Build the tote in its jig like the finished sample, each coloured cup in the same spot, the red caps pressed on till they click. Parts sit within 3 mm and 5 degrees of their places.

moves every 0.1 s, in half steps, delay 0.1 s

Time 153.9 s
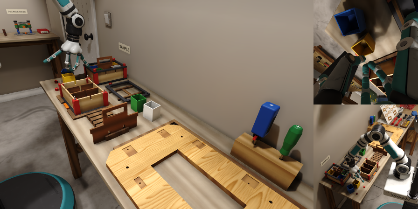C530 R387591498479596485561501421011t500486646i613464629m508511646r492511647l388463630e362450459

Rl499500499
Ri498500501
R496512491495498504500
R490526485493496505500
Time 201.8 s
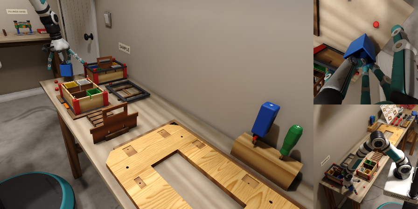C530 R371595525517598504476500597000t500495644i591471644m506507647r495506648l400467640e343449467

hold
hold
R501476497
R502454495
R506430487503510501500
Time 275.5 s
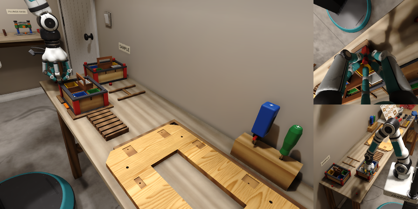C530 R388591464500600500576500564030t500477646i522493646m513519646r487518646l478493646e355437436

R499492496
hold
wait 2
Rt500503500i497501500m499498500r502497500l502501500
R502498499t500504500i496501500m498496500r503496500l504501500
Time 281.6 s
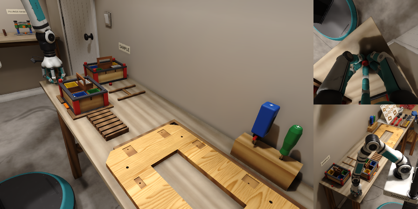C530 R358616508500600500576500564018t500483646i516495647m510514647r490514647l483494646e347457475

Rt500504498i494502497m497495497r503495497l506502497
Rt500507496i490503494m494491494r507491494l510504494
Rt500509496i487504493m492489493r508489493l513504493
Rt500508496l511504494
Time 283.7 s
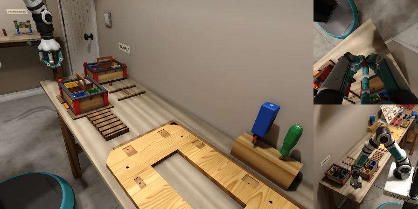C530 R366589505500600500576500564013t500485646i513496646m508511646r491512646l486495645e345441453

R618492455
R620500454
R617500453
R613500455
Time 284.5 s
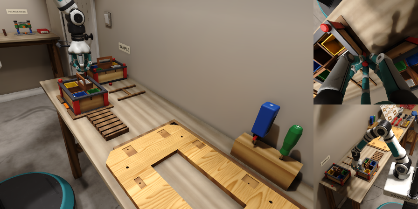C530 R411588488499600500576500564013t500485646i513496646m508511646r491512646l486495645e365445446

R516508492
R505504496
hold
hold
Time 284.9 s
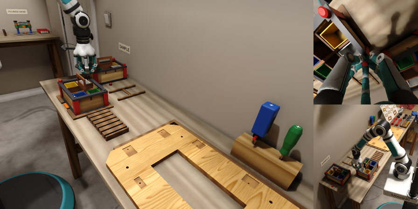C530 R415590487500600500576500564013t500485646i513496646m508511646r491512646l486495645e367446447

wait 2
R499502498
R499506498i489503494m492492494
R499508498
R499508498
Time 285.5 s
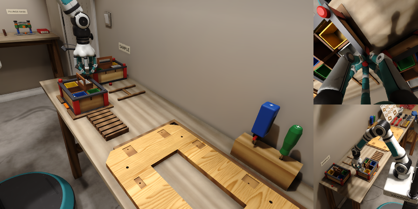C530 R414591487500600500576500564013t500485646i513495646m508512646r491512646l486495645e368447447

R499508498
R499508498
R499506498
hold
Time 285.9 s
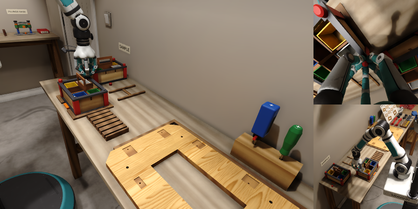C530 R414593487500600500576500564013t500485646i513495646m508512646r491512646l486495645e369448448

R499500498
Rm494491494r508491493
hold
Rt500504498i494501497m497495497r504495497l506502497
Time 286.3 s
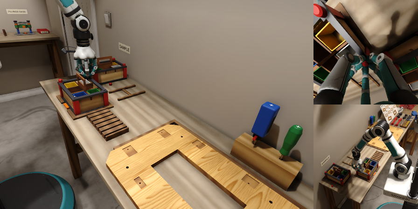C530 R414593486500600500576500564013t500485646i513495646m508512646r491512646l486495645e369448448

Rt500501500i499500500m499500500r499500500l501500500
Rt500499500i501500500m500501500l499500500
Rr500501500
Rt500499499i501500499m500501499l500500499
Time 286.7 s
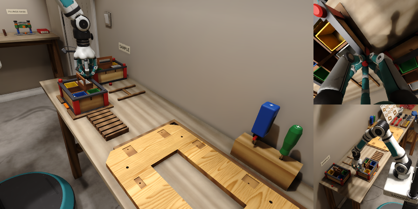C530 R414593487500600500576500564016t500484646i515495646m508513646r490513646l484494646e369448448

Rm501501499r500501499l499500499
Rt500495500i505498500m503505500r497504500l495499500
Rt500495501i506498501m504505501r497505500l494498500
Rm504504501l496499501
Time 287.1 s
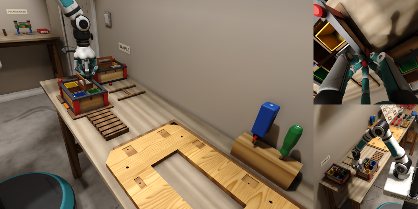C530 R414593487500600500576500564022t500480646i517494645m510516645r488515646l481494646e369448448

Rt500498501i503499501
Rr499501501
Rt500499500
R499494498i501500500
R499488498
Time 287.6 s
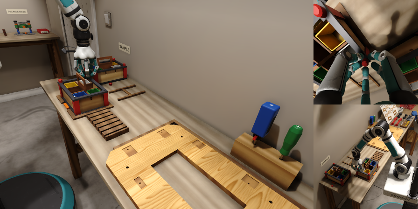C530 R414593487500600500576500564029t500477647i521493646m513518646r486518647l478493646e369448448

R499484498
R499482498
R501484497
hold
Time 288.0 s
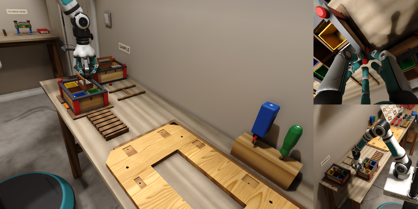C530 R414590487500600500576500564029t500477646i522493646m513518646r486518647l478493646e367446447

hold
R499498498
hold
Rt500503500i497501500m499498500r503497500l503501500
Rt500505500i496501500m498497500r504496500l504502500
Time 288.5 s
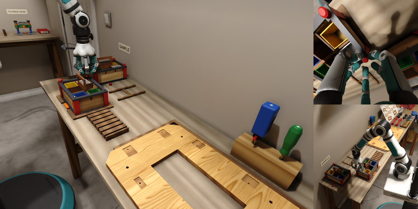C530 R414589487500600500576500564028t500478647i521493647m513518646r487518647l479493646e367446447

R499496498t500505500i495501500m498497500r504495499l504502500
Rt500505500i495502500m498496500r503495499l505502500
Rt500505500i495502500m497496500r503495500l505501500
Rt500505500i495502500l505501500
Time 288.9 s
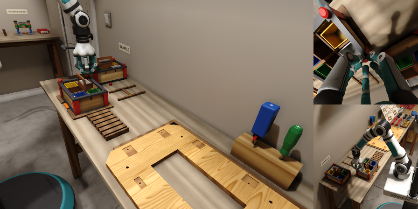C530 R414589487500600500576500564016t500485647i516495647m510514646r491512647l484495647e367446446

Rt500505500i495502500m497496500r503496500l505501500
Rt500504500i495501500m497496500l505502500
Rm497496500
Rt500503498i495501497m498497498r503496497l505502497
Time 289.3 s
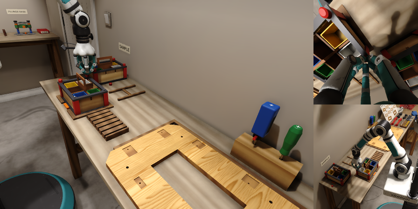C530 R414589487500600500576500564008t500489647i511496648m507510647r493509647l488496648e367446446

Rt500501499i498501499m498498499r501499499l502501499
hold
Rt500501500
Ri498500499
R499500496
hold
R499502498
R499506498
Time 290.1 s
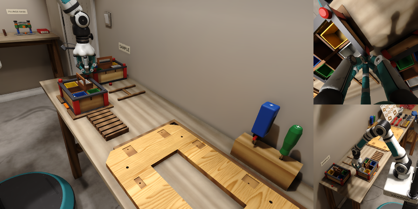C530 R414590486500600500576500564007t500489647i511496647m507510647r493509647l488496648e367446447

R499510498
R501512497
R501516497l502500499
R499520498r501498500l503500499
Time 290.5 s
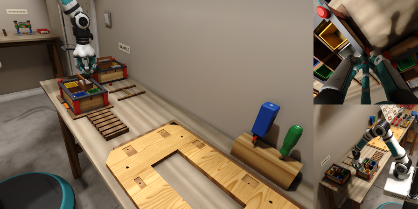C530 R414591486500600500576500564007t500489647i511496647m507510647r494509647l489497647e368447447

R499524498
R499530498m498498499l503501499
R499530498t500502500i497501499m498497499r501498500
Rl504501499
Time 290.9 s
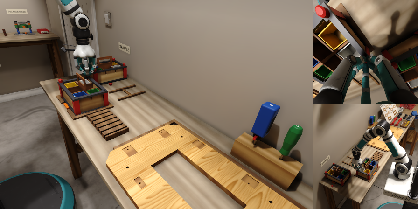C530 R414591486501600500577499564007t500489647i512496647m507510647r494509647l489497647e368447448

Ri496501499m497497499r501497500
Rt500502499
Ri495501498m497496498r501497499
R499526498t500499499i499500498m499499498r498500499l501500499
R499518498t500495499i503499498m501503498r496504499l497499499
R499508498t500490499i508497498m504507498r493508499l492497499
R499498498t500489500i508497499m505508499r492509500l491497500
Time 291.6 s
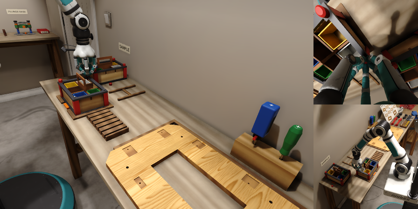C530 R414592486500600500576500564010t500487645i513496646m508511646r493510646l488496645e368447448

R495484504i507497500l491497501
R490466514499502498500t500499501i503499501m502502501r499502501
R480464538497508497500l499500501
R464472569496514495500
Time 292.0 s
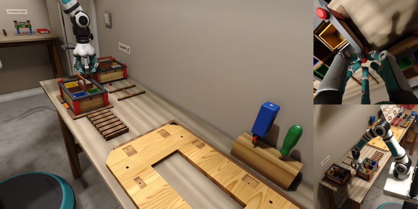C530 R413587489501600499577500563028t500478646i520493646m512517646r486518646l479493646e364445448

R455484596493518494500t500501500r501499500
R452494610493520492500
R456500615493522492500l501500500
R466500618495522493500
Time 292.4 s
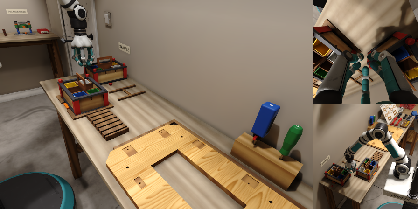C530 R404585510505600493585499552025t500479647i520493646m512517646r488517646l480493647e359449459

R478498622495520493500
R488498625495518493500
R492502625497518493500
R498504625496518491500
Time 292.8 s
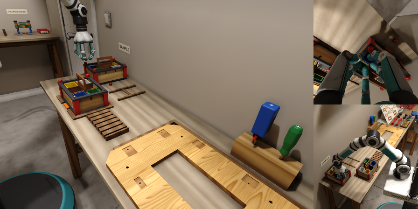C530 R400585537509599488592496539025t500479647i520493646m512517646r488517646l480493647e357462475

R501522613497516493500
R501554592498512494500
R501576559500508496500
R503578525
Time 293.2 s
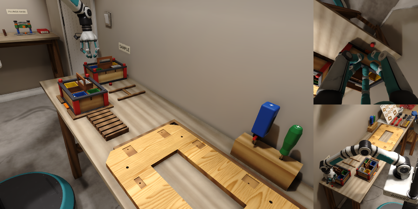C530 R400593560513598483595493529025t500479647i520493646m512517646r488517646l481493647e358483489

R503562501
R500538496
R501518497
hold
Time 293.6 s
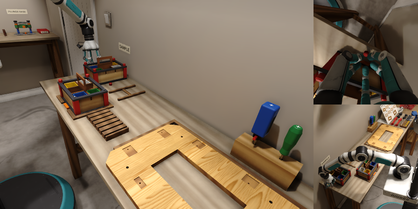C530 R400605561513598484596492528025t500479647i520493646m512517646r488517646l481493647e359489491

hold
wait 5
R500498496
hold
hold
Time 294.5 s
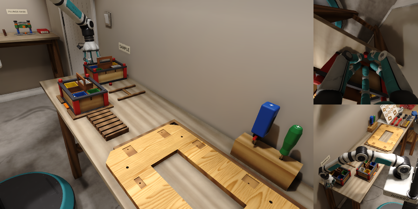C530 R400605561513598484596492528025t500479647i520493646m512517646r488517646l481493647e359489491

hold
R505512492
R510526486
R510536486
R506536489
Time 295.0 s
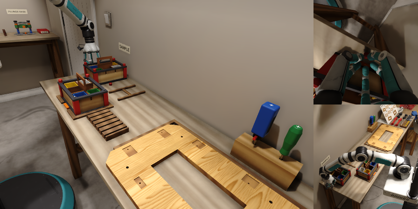C530 R401609560513598484596492528025t500479647i520493646m512517646r488517646l481493647e360492491

R503528492
R501518497
R497508499505500502500
R498502501509500507500
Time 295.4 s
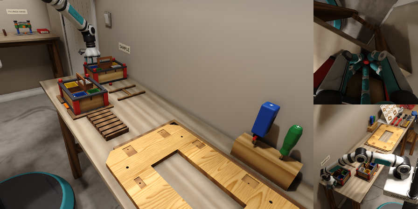C530 R402615559513598484596492528025t500479646i519493646m512517646r488517646l481493647e361494492

R498500501510500509500i501500501
R496502501511500511500
R496502501512500510500
R496500501512500510500
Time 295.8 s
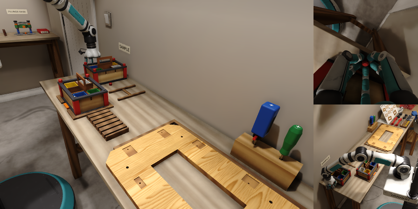C530 R401615560506599492596496528025t500480646i518494646m512517646r488517646l481493647e363492490

R496500501512500508500i502500502
R498500501511500506500t500499501
R499500498506500504500
Ri499500500
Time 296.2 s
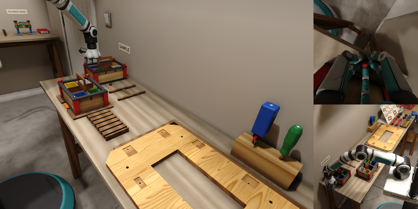C530 R400616561501600500596500528025t500480646i520494647m512517646r488517646l481494647e364490489

Ri499500499
hold
Rt500501500i497501499r501499500l502501500
Rt500505500i495501500m498497500r503497500l505502500
hold
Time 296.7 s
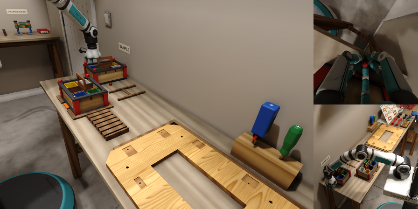C530 R400616561500600500596500528023t500482647i517495647m512516646r488516647l482494647e364490489

Rt500504500i496501500m498497500r503496500l504501500
Ri500500499m497497500
Rt500503498i495502497m498497498r502497498l504501498
Rt500506496i489504494m495493495r505493495l509503495
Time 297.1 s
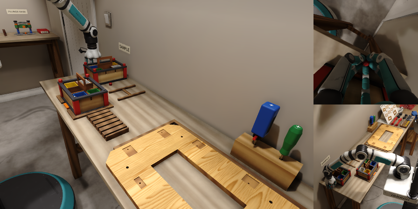C530 R400616561500600500596500528016t500485647i515495646m510513646r491513647l485495647e364490489

Rt500507496i489504494m495493494r506492494l510504494
Rt500507496i489504494m494492495r506491494l511504494
Ri490503495m495493496r505492495l510503495
R501496497t500505498i492503496m496495497r504494496l508502496
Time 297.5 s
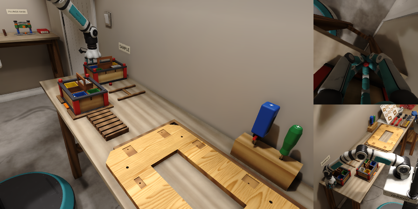C530 R400616561500600500596500528014t500486645i514495646m509513645r491512646l487496646e364490489

R499480496
R499462496
R499458498t500505497
R501470497
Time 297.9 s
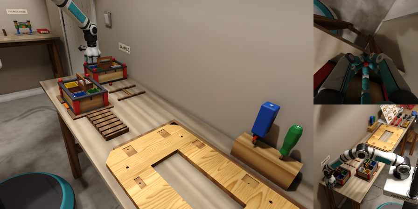C530 R400610561500600500596500528014t500486646i514495646m509513645r491512646l487496646e364486488

R501484497
hold
hold
hold
R499478498
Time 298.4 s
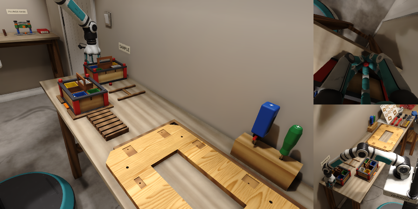C530 R400608561500600500596500528014t500486646i514495646m509513645r491512646l487496646e364485487

R499452498
R501422497
R498404490
R486408458
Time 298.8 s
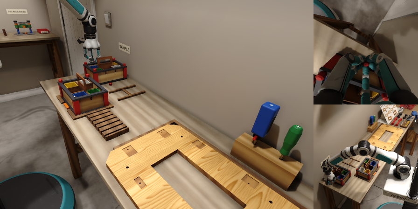C530 R400594561500600500596500528014t500486646i514495646m509513645r491512646l487496646e362476483

R474428420i491502495m496494496r504493496l508503495
R466458393
R463482381t500506497i490503495m495493496l509504495
R472498376t500505498i492503496m496495497l508503496
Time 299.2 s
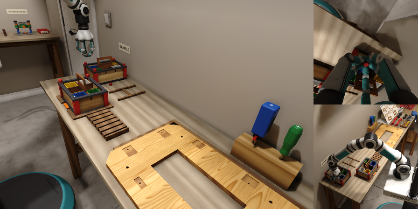C530 R393584541501600500596499528014t500486646i514495646m509513645r491512646l486496646e357457470

R489500376t500506497i491503495m495494496l509503495
R523498380t500505497i492503495m496495496r504494496l508502495
R554498389
R577498398t500506497i491503495m495494496r505493496l509503495
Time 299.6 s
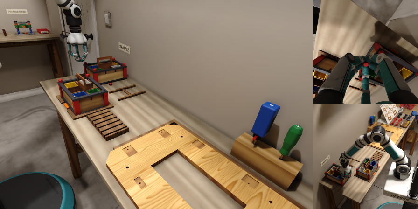C530 R397584516500600500596500528014t500486646i514495646m509513645r491512646l486496646e357447457

R586498405t500507496i489503494m494492495r506491494l511503494
R590498410i488503494m494491495r506490494l512504493
R592498411
R592498409
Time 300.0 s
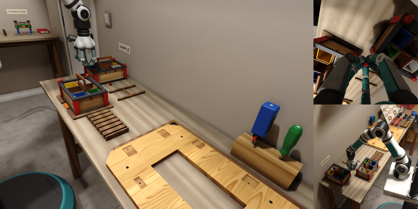C530 R416584496500600500596500528013t500486645i513495646m509513645r491512645l487496645e365446449

R592498409i488504493
R592498409
R592498409
R590498410
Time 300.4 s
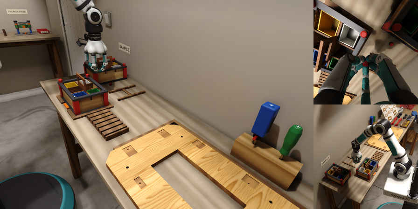C530 R436584477500600500596500528013t500486645i513495646m509513645r491512645l487496645e374448441

R587500409
R575498400
R557498392i490504494m494493495r505492495l510503494
R524498384i488504493m494492494r506491494l512503493
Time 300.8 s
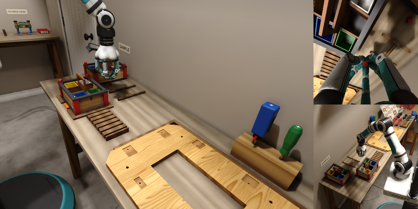C530 R452584456500600500596500528013t500486645i513495646m509513645r491512645l487496645e382451432

R487498383t500506497i490504494m495493495r505492495l510503494
R442498400i489504494m494492495r506491495l511503494
R408498422t499507496i488504493r506491494l512504493
R389500444
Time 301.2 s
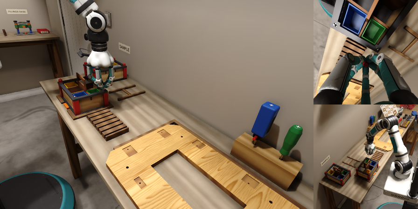C530 R442584434500600500596500528014t500486646i514495646m509513645r491512646l487496645e376445422

R387502457t499505498i492503496m496495497r504494496l508503496
R404512468
R429522476
R461524487t499505497
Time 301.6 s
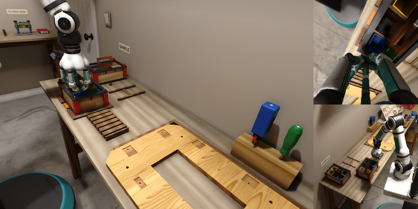C530 R422587427501600500596499528014t500486646i514495646m509513645r491512646l486496646e367439419

R485518495
R497510499
hold
hold
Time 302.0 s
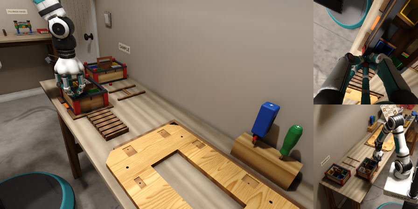C530 R420590426500600500596500528014t500486646i514495646m509513645r491512646l486496646e368440419

R497498499
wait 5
R498500501
hold
hold
hold
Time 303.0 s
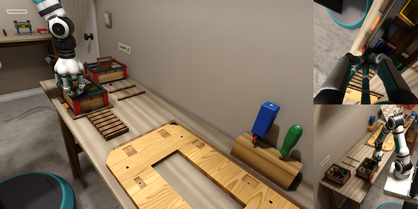C530 R420590427500600500596500528014t500486646i514495646m509513645r491512646l486496646e368440419

hold
R498504501
R498508501500498500500
R498508501t499504497i491503495m497494496
R498506501
R498506501
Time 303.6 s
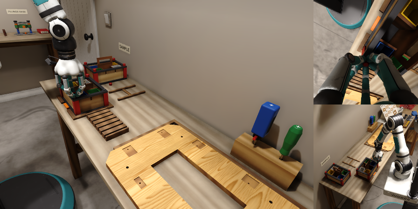C530 R420591427500600500596500529014t500486645i514495646m509513645r491512646l486496646e370440420

R497508499
R499508498
R499508498t499505498l509503495
R500496500t499505498m497495497r504495497
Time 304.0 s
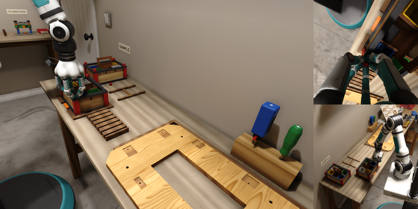C530 R420593427500600500596500529014t500486645i514495646m509513645r491512645l486496646e371441420

Rt499505498
Rt499505498
Rt499505498
hold
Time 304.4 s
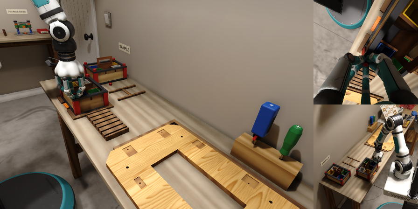C530 R420592427500600500596500529014t500486646i514495646m509513645r491513646l486496646e371441420

hold
R500492500
R500484500
Rt499505497m496495497r505493496
Rt499505497r504494496l509502495
